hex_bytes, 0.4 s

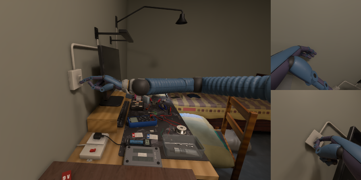R -203 184 579, -83 56 -5, -56 -82 13, 0, tips 34 90 107, 29 113 143, 5 30 67, -8 29 61. L -194 -118 16, -14 2 99, 99 5 14, 116, tips 15 27 139, 23 -111 142, 6 -111 142, -11 -111 137. Camera 439, 1 27 96, 100 -2 0

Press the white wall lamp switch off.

8097517488008017FFFFF80080080080581C7FB8008008008008008007E97D87F68057FB7FA000800800800800800800800800800800800800
